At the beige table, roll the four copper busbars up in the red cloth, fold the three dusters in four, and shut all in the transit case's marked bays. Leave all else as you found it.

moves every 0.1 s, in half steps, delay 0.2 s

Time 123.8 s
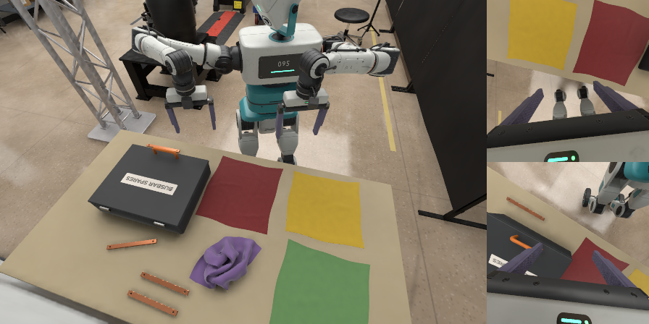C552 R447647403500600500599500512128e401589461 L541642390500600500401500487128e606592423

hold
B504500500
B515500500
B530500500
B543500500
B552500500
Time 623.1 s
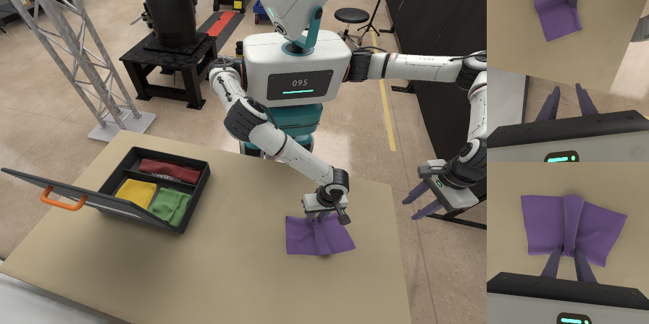C552 R557693328500600500401500489032e495587348 L623659322500600500489500599040e656582389

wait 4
R500500500
R499498502502500501504
R500496500
R501490498500500500517
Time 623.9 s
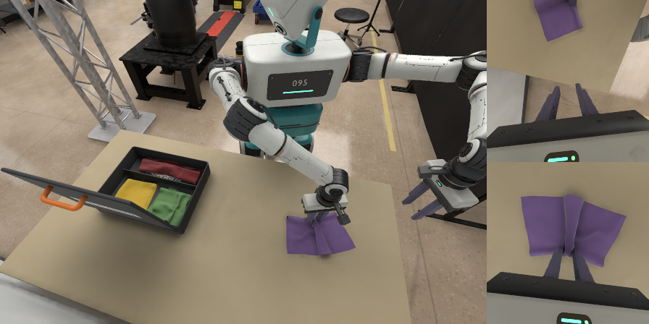C552 R556693328500600500401500489025e495587348 L623659322500600500489500599040e656582389

R502488489
R501490479500500500504
R503496473
R504500472
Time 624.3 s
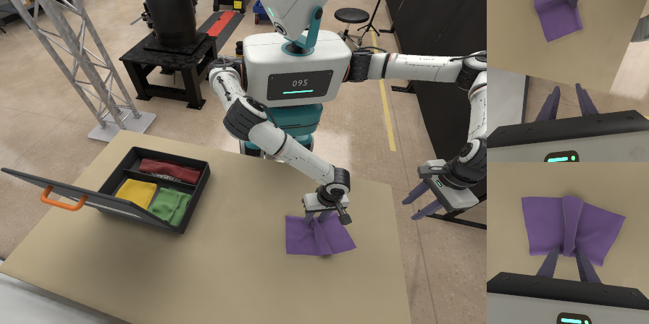C552 R557691327500600500401500489042e495586348 L623659322500600500489500599040e656582389

R504500472
R504500472
R503502473
R503504478
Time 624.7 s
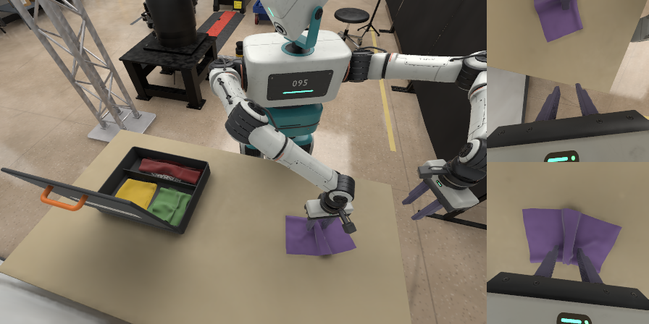C552 R557691321500600501401500489046e496589348 L623659322500600500489500599040e656582389

R502506482
R503508488
R502506494
R499504497
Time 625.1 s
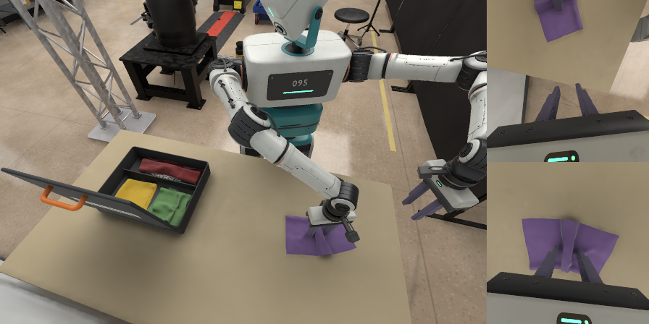C552 R558691316500600501401500489046e498592348 L623659322500600500489500599040e656582389

R499502497
hold
hold
hold
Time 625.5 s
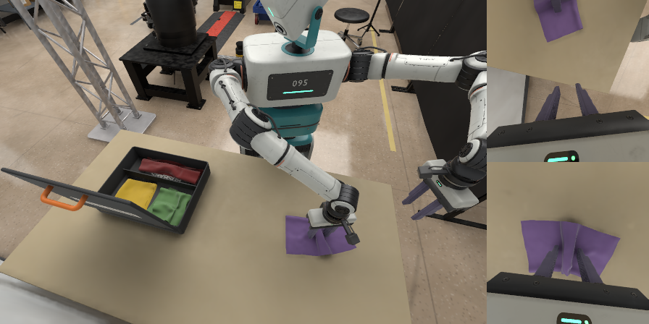C552 R558692315500600500401500489046e498594348 L623659322500600500489500599040e656582389

R500500500500500500492
hold
hold
hold
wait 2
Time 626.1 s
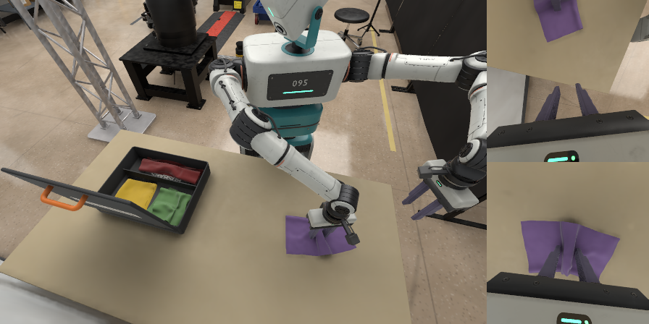C552 R558693315500600500401500489038e498594348 L623659322500600500489500599040e656582389

R500500500500500500492
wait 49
R500500500500500500490
R500500500500500500490
R500500500500500500490
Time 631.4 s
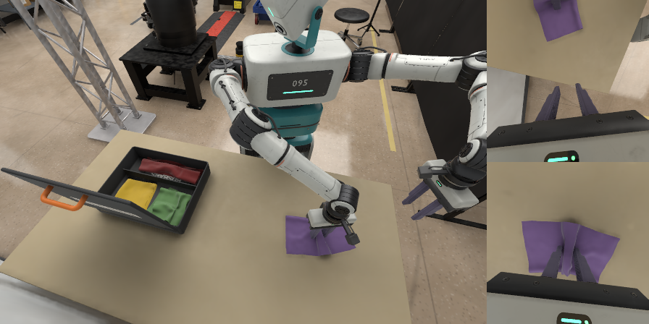C552 R558693315500600500401500489030e498594348 L623659322500600500489500599040e656582389

hold
hold
hold
R500500500500500500493
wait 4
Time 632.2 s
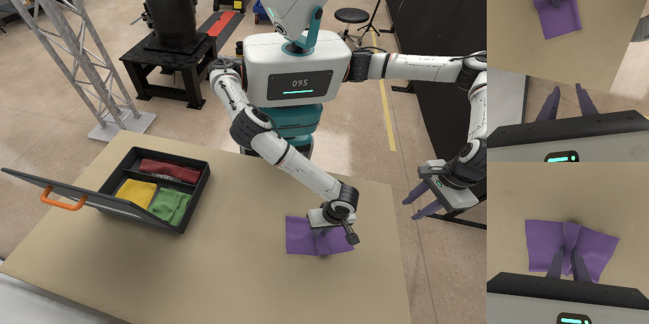C552 R558693315500600500401500489020e498594348 L623659322500600500489500599040e656582389

hold
R500500500500500500493
R500500500500500500493
hold
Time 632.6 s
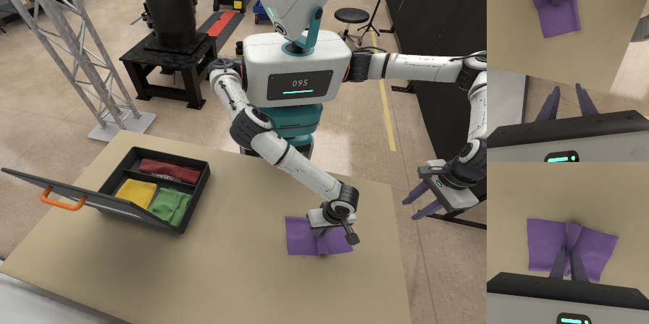C552 R558693315500600500401500489013e498594348 L623659322500600500489500599040e656582389

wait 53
R499504502502500501505
R499502502
hold
hold
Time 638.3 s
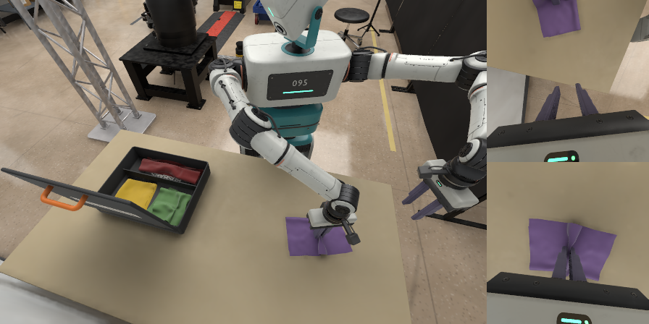C552 R558692315500600500401500489007e498593348 L623659322500600500489500599040e656582389

R500500500500500500494
R500498500500500500494
R500500500500500500494
hold
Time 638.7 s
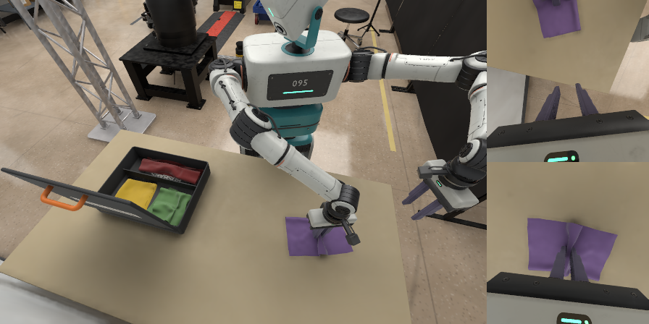C552 R558692315499600501401500489012e498594348 L623659322500600500489500599040e656582389

hold
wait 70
R499500502500500500507
R497498501500500500495
hold
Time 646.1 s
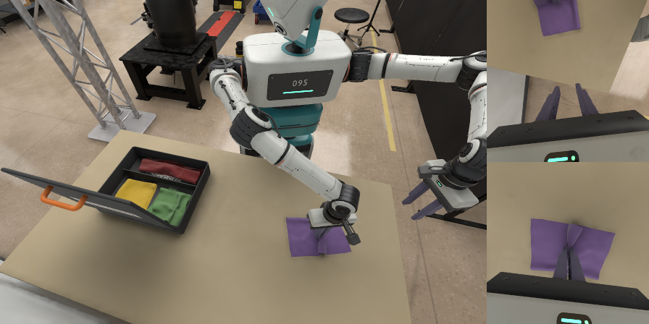C552 R558692315500600501401500489004e498593348 L623659322500600500489500599040e656582389

hold
hold
hold
hold
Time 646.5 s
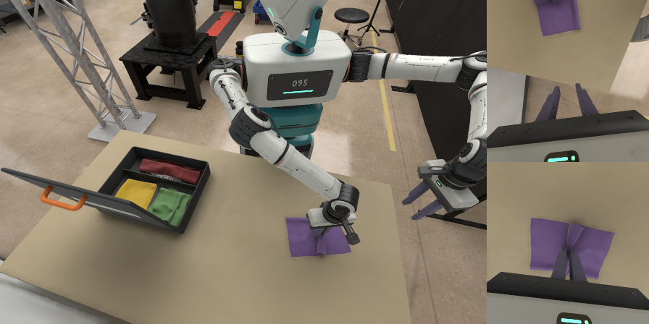C552 R558691315500600501401500489011e498593347 L623659322500600500489500599040e656582389

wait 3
R502500501
R502496501
R500488500
R498480499
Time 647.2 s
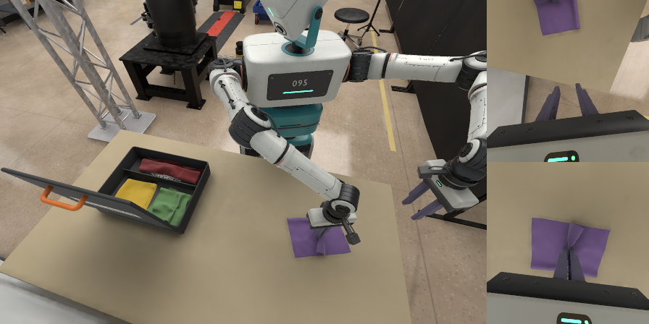C552 R558691315500600501401500489004e498593348 L623659322500600500489500599040e656582389

R500474500
R500468500
R499466502
R499466502
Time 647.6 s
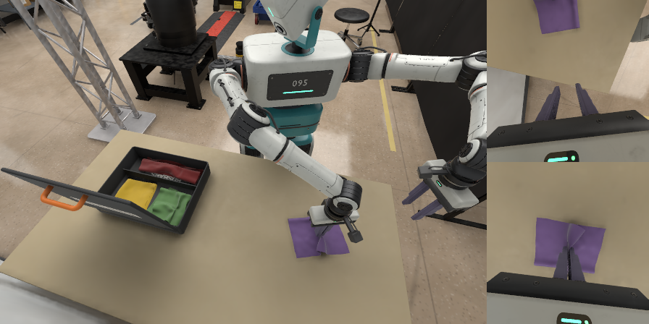C552 R558686315500600500401500489004e497590348 L623659322500600500489500599040e656582389

R498466499
R497466501
R497466501
R496466502
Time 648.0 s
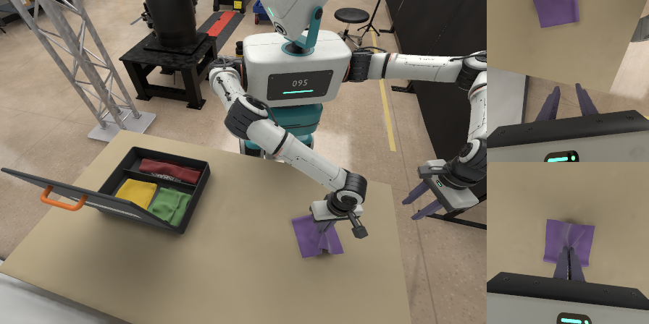C552 R557679315500600500401500489004e496586348 L623659322500600500489500599040e656582389

R496466502
R494466501502502501500
R492466502
R492468502
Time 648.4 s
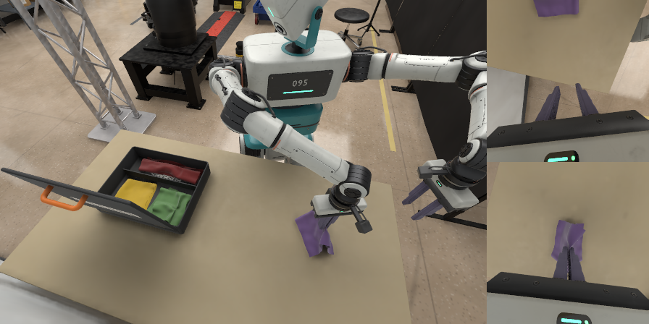C552 R557671315500600501401500490004e494581349 L623659322500600500489500599040e656582389

R493474503
R496478502
R496486502
R497492501
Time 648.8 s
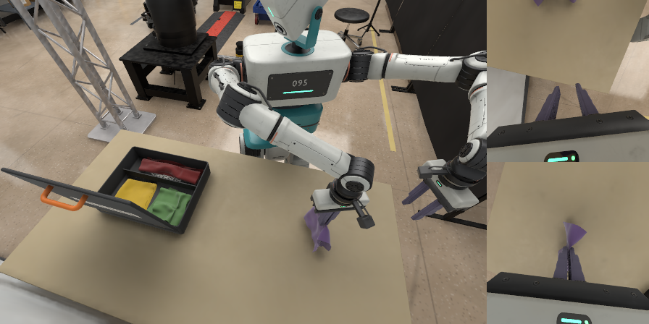C552 R555664316500600501400500490004e492577349 L623659322500600500489500599040e656582389

hold
hold
R500500500
hold
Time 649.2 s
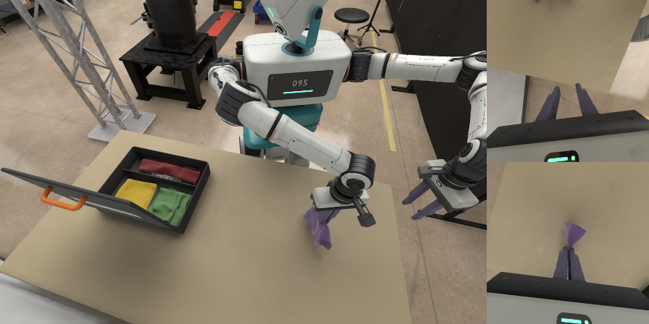C552 R555663316499600501400500490004e491576350 L623659322500600500489500599040e656582389

hold
R494496501498502499500
R487490501
R476480504500502500500
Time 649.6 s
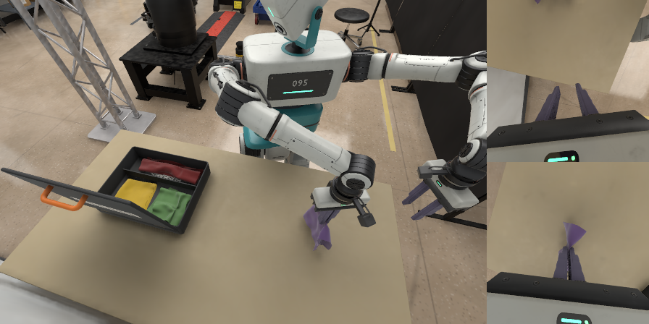C552 R555663316499600501400500490004e491576350 L623659322500600500489500599040e656582389

R466474509502502501500
R453466510502504501500
R442464512502506501500
R436466513
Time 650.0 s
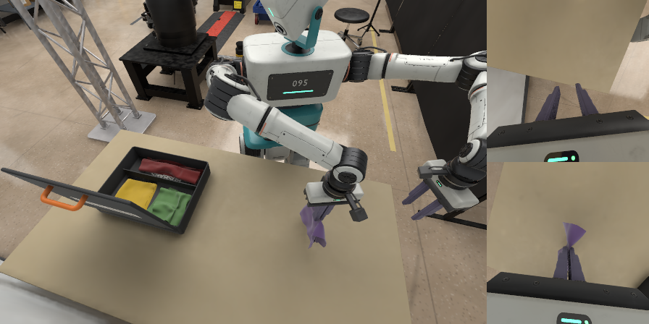C552 R548658317500600501400500492004e485572350 L623659322500600500489500599040e656582389

R432470516501504503500
R429472513501506503500
R426472514502506501500
R426476514502506501500
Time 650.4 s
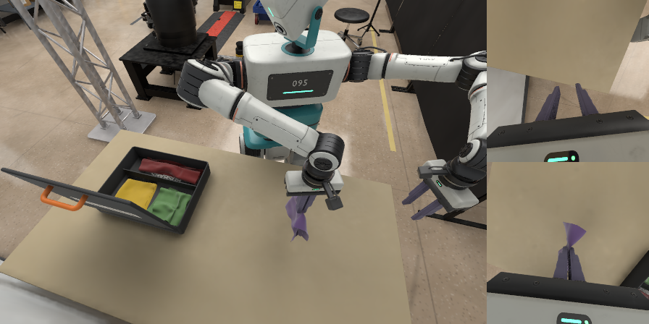C552 R534651320499600500400499496004e471565353 L623659322500600500489500599040e656582389

R426480514500508500500
R425484516500508500500
R424488515502506501500
R425490513502506501500
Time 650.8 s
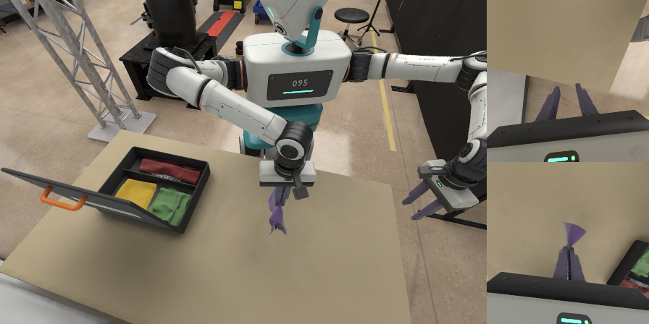C552 R518645324500600500400500502004e455562358 L623659322500600500489500599040e656582389

R426492514502508501500
R425494516501508503500
R424494515501508503500e443502539
R425494513502508501500e442512538
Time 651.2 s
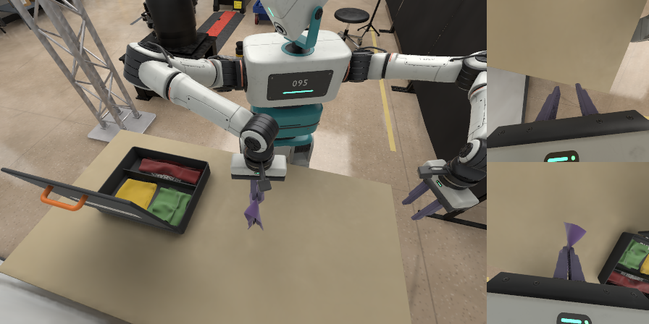C552 R501643327500600501400500507004e440562365 L623659322500600500489500599040e656582389

R425494513502508501500e437532535
R423494512501508503500e438534536
R424496515501508503500
R425496516502508501500e448538540
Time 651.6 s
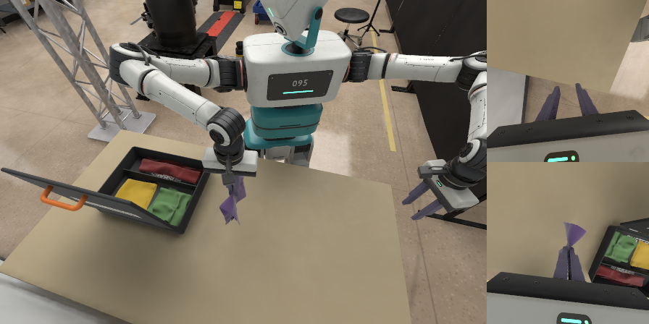C552 R484642330500600501401500513004e426566374 L623659322500600500489500599040e656582389

R424496515500508500500e448546543
R422498513500508500500
R424498515501506503500
R425498516501506503500
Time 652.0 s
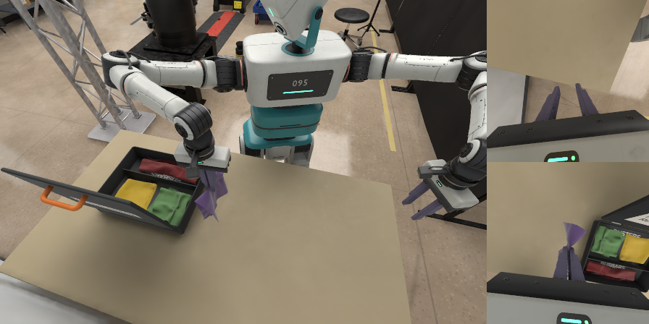C552 R467641333501600500402501518004e413575384 L623659322500600500489500599040e656582389

R425498516
R424500517502504501500
R424502517501504503500
R424502517501504503500
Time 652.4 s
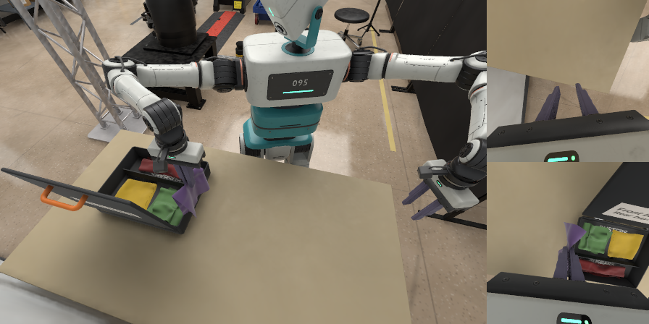C552 R452641337500600500402500521004e405584394 L623659322500600500489500599040e656582389

R424502517502504501500
R424502517
R424500517499504502500
R424502517
